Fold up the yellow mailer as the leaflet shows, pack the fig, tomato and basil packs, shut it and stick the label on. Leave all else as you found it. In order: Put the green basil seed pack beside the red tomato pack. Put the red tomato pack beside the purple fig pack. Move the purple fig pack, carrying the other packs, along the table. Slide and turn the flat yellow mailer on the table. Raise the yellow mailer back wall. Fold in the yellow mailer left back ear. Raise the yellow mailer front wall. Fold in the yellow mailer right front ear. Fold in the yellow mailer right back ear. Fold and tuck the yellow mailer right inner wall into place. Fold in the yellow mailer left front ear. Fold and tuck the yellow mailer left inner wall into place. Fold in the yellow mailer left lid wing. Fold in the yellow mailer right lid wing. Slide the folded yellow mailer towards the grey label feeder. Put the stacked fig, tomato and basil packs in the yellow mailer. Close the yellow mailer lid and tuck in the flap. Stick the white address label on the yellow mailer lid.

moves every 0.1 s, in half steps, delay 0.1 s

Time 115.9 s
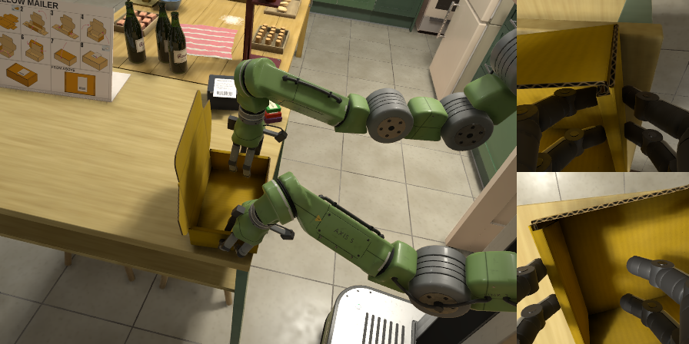C545 R505662425496600500472498404064t518448645i518528646m482523644r482454646e582615421 L500676379465589529473520406013t518521646i518492640m482497640r482525646e592640333

R533528510483508502500t500521500r500524498 L516496539493508502500
R530528507483506502500t500518500i500502500m500503500r500521498 L515496536494508501500
R528526506486504502500t500515500i500506500m500506501r500517498 L516496535494508501500
R523522502488502503500t500513500i500508501m500508501r500515499 L514498531497504500500
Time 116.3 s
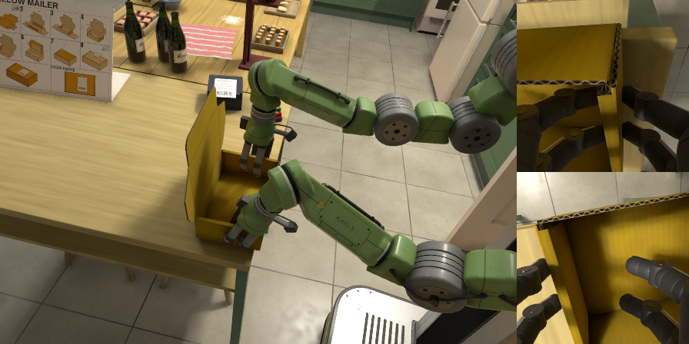C545 R511668430495600492468491406062t518450646i518528645m482523644r482455646e589620426 L502677383465591524469513406013t518520646i518492640m482497640r482523646e592639335

R520516500492496504500m500505501 L510498523500500503500
R517514498498490503500t500517500i500499500m500498500r500520498 L508498516503492502500
R514514498500484503500t500521499i500489498m500489498r500527497 L506500509506486502500
R508514496499486502500t500520499i500488498 L501500508506490502500t500488495r500481492
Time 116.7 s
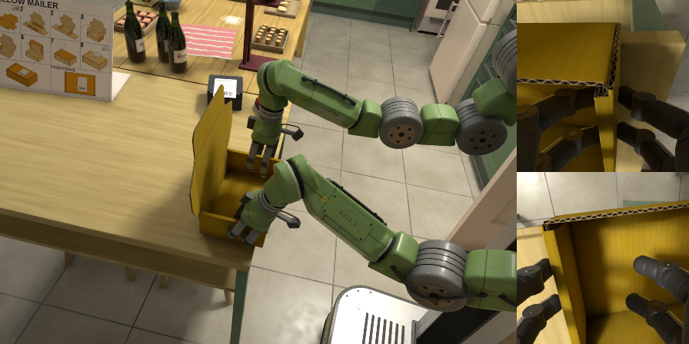C545 R515669433494599491473490404062t518454646i518533646m482527645r482457646e594623427 L504677384463591521473511404010t518518645i518492640m482496640r482518645e592639336

Rt500513499i500496499m500497499r500520498 L503498510
R501510488t500506500i500506501m500506501r500512499
Rt500502500i500511502m500511502r500508500
Rt500501500i500512501m500511502r500505500
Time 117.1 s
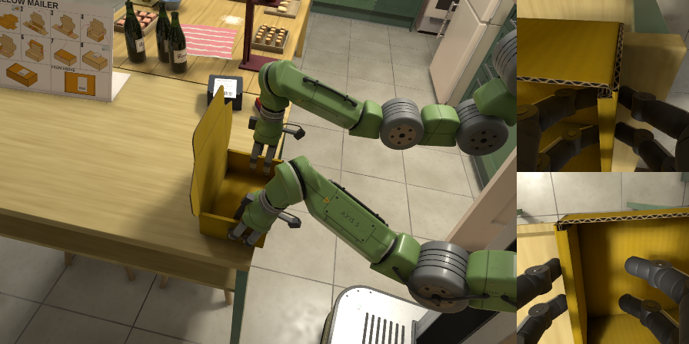C545 R516670434494600492477491403052t518460646i518528645m482524644r482461646e594624427 L504677384462590521476512404010t518518645i518492640m482495640r482517645e593640336

Rt500501500i500509500m500509501r500505500
Rt500501500i500507500m500507501r500505500 Lt500489496m500503498r500485494
R500512500505498496500 L503498510t500496499m500502499r500494498
R494516511518496489500t500506500i500499500m500499500r500511500 L501498506t500501500m500501500r500501500
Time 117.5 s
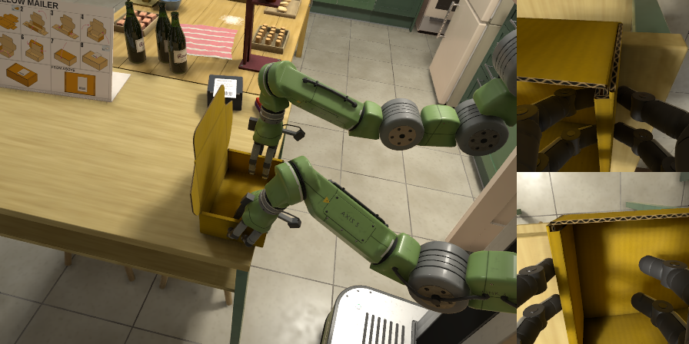C545 R516670433494600492477491403069t518455646i518540646m482535646r482456646e594624427 L503677384462590521476512404009t518516645i518492640m482493641r482516645e593640336

R484530515520496490500t500511500i500491500m500491499r500517499 L502498501t500502500i500499500m500499500r500502500
R475548514512496494500t500515499i500483498m500483497r500523497 Lt500502500i500498500r500502500
R477560508507498498500t500508499i500490499m500490498r500514498 L503500500500498500500t500502500i500497501m500498500r500502500
R485558504t500508499i500492499m500492499r500513498 L502498501t500503500i500495501m500496501r500502500
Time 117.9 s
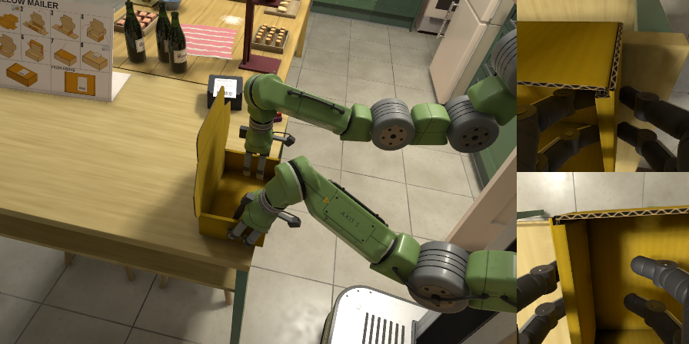C545 R512678437501600504479505402045t518468646i518529645m482524645r482470645e588624426 L503677384462590522476513404014t518521645i518490640m482493641r482521646e593640336

R496554499i500498500m500497501r500509500 L503474502t500511501i500485504m500483504r500509500
R502548497t500503500i500501500m500501501r500506500 L503442500t500518501i500478505m500475505r500517500
R507536498t500500501i500504502m500503502r500502501 L496424492498500499500t500524500i500475504m500472504r500523499
Rt500499501i500506503m500506502r500502500 L484430478496500495500t500519500i500476502m500475502r500520500
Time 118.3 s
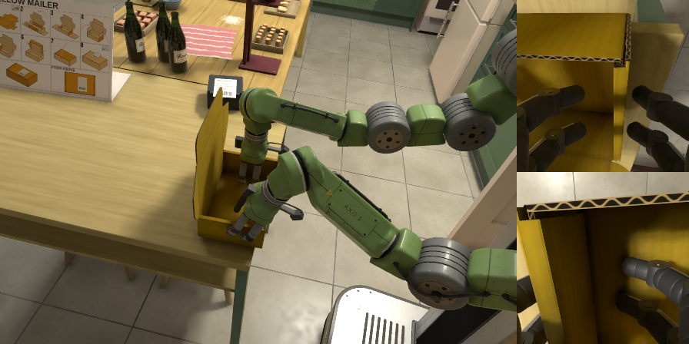C545 R510685437500600505479505402037t518470646i518524643m482519644r482472646e586626426 L504668384461590522476513404047t518536646i518473645m482473645r482534646e592638336

R507534500i500507503r500502500 L465450454492500487500t500514500i500479501m500479501r500516500
Ri500508504m500507503r500502500 L447472428487500480500t500506500i500486500m500486500r500508500
Rt500499500m500508503r500502500 L438484416486500479500t500502500r500503500
Ri500509504r500501500 L436486412484498481500i500497500
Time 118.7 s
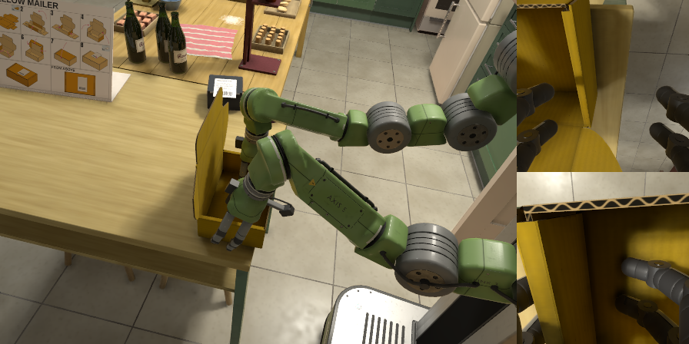C545 R510685436500600504479504402038t518469647i518523642m482518643r482471647e586626426 L496659372471594516477509403088t518553646i518449647m482449647r482553646e583630338

L439488412484498481500
L439488414484498481500i500499500
Rm500509504 L426488445
L410488490496498502500
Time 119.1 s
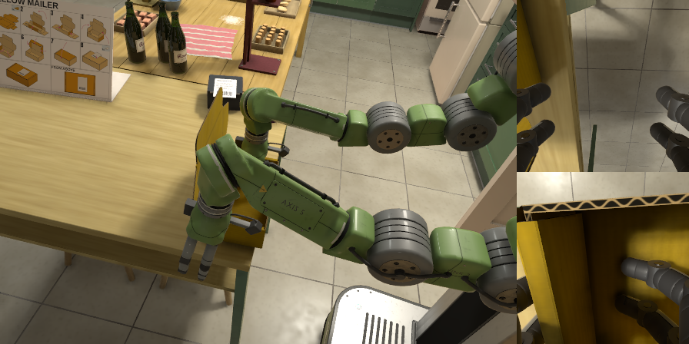C545 R510685436500600504480504402039t518468647i518523642m482518643r482471647e586626426 L483656353485599506479502402089t518553646i518447647m482448647r482553646e566620336

L401488516499500512500
Ri500510504 L401488526502500514500
L423490542502500511500
L453492562500500510500
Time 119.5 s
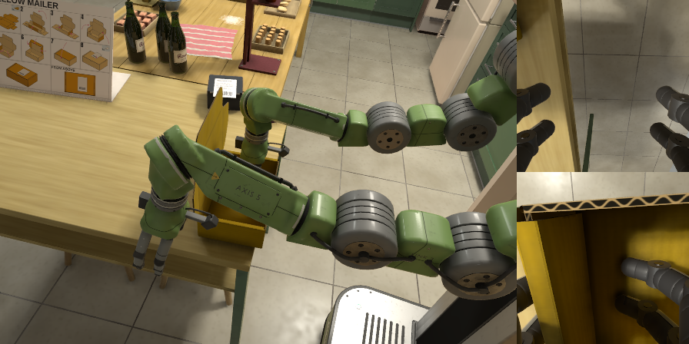C545 R510685436500600504480504402039t518468647i518523642m482518643r482471647e586627426 L462654355480598506479502402090t518553646i518447647m482448647r482553646e550612338

L496496562499500504500
L535500544498500499500
L558500519498500493500
L567502498498500489500
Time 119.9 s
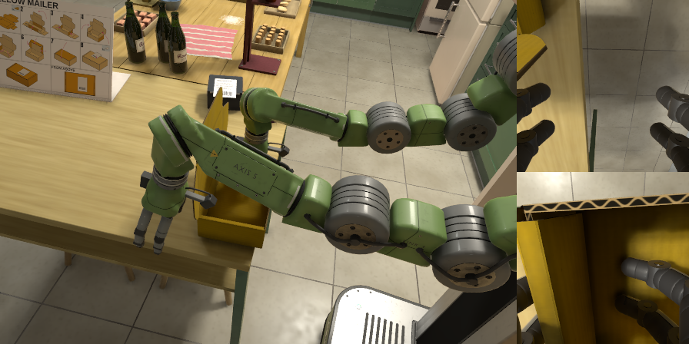C545 R510685436500600504480504402039t518468647i518523642m482518643r482470647e586627426 L464653365479598505479500402090t518553646i518447647m482448647r482553646e548609343

L568502496498500489500e539518492
L566502505499500492500e541520496
Re502516497 L563502520
L559502534500502500500
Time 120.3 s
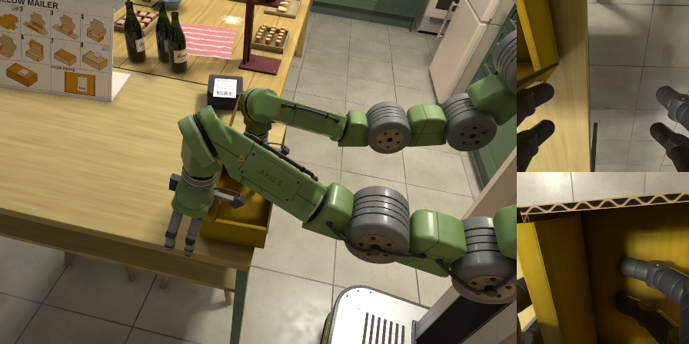C545 R510685436500600504480504402039t518468647i518523642m482518643r482471647e586626426 L479653365485599504480501402086t518553646i518451647m482448647r482553646e557613342

L550502553502502504500i500494499
L537500568502500507500i500493499
L521504576502502507500m500494499
L503504572500502507500i500492498m500493499
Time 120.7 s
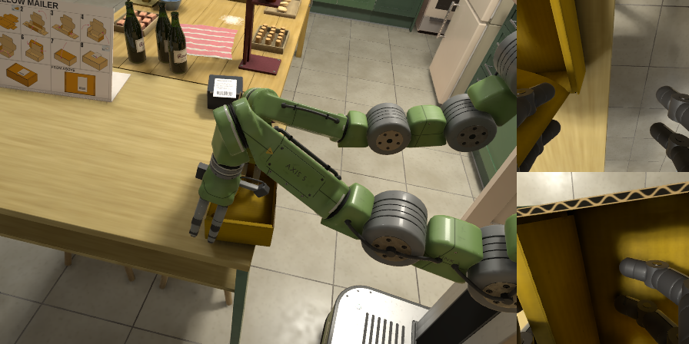C545 R510685436500600504480504402040t518466647i518522642m482517643r482470647e586627426 L488653375481598505480502402087t518553646i518450647m482453647r482553646e566617344

L489502564500502507500i500493499m500492499
L478508559498502506500m500493499
L479512544
hold
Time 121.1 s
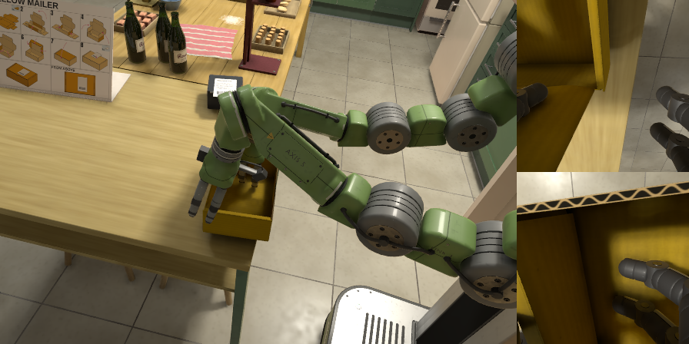C545 R510685437499600504479504402040t518464647i518520641m482516642r482467647e586627426 L484651385477597510479505402093t518553646i518444646m482445646r482553646e564616348

Li500499499
Li500500499
L502516514i500501500m500501500
hold
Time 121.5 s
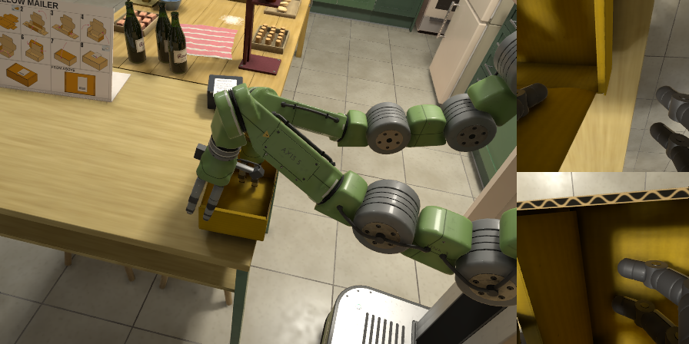C545 R510685437499600504479504402040t518465647i518520641m482515642r482466647e586627426 L484651386478597511479506402092t518553646i518445646m482444646r482553646e563616349

Lm500502500
Li500501500
Lm500502500
Lm500501501
Li500501501m500501501
Lm500501501
hold
Li500502500m500502500
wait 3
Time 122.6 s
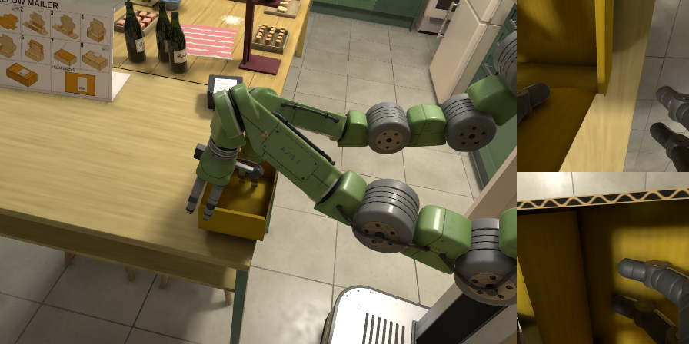C545 R510685437499600505479504402040t518465647i518520641m482515642r482466647e586627426 L484651387478597511479506402090t518553646i518447647m482448647r482553646e563616349

hold
hold
hold
Lm500499500
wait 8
Li500499500
hold
hold
hold
hold
L503516512489500504500
Lm500501500
hold
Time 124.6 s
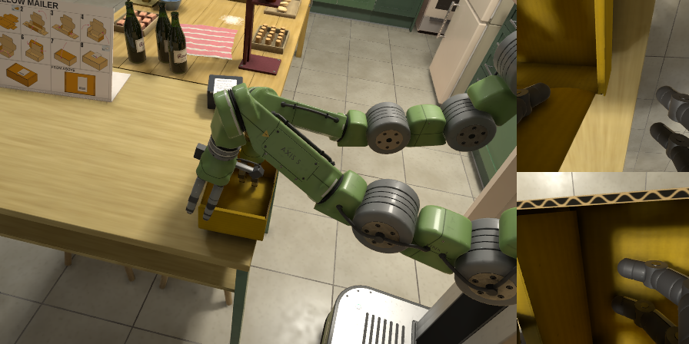C545 R510685437499600505479504402040t518465647i518520641m482515642r482466647e586627426 L484651387477597511479506402090t518553646i518447647m482447647r482553646e563616349

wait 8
Lm500499500
hold
L502512504
L500508487i500501500
L494504471i500501500m500501500
L488500456m500501500
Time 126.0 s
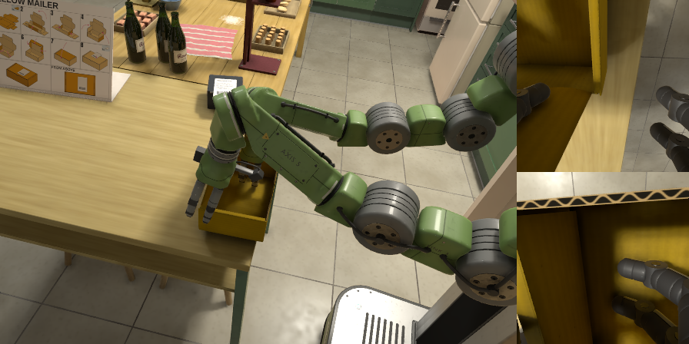C545 R510685437499600505479504402039t518465647i518520641m482515642r482466647e586627426 L483652384478597509479505402090t518553646i518447647m482446647r482553646e563616349

L484498448
L484500445i500499500
L486502455
L492502477
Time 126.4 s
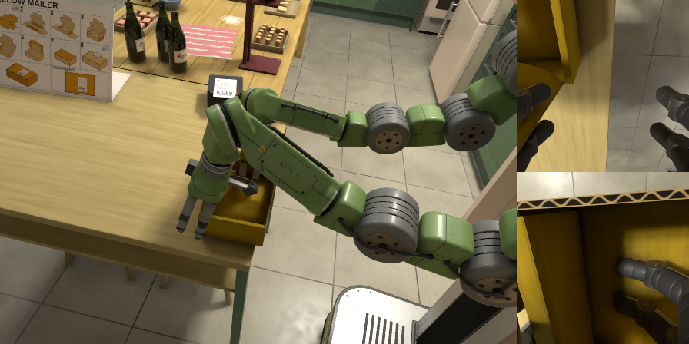C545 R510685437499600505479504402039t518466647i518521642m482516642r482468647e586627426 L480652373477597507479502402089t518553646i518448647m482447647r482553646e563617345

hold
hold
hold
hold
L528506489498496496500t500498500i500502500m500502500r500497500
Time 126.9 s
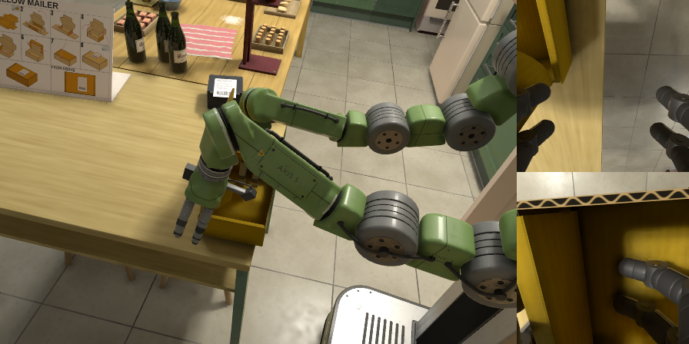C545 R510685437499600505479505402039t518466647i518521642m482516642r482468647e586627426 L480652372476597506479501402090t518553646i518447647m482447647r482553646e563617343

R511526496 L557510478496494492500t500492500i500508500m500508500r500491500
R512500497 L575514476494494491500t500488500i500512500m500512500r500488500
R516470499 L583516482493496490500i500510500m500505500r500494500
R513442502t501500500i500508503m500514503r500498500 L590518493491496488500t500495500i500505500m500505500r500495500
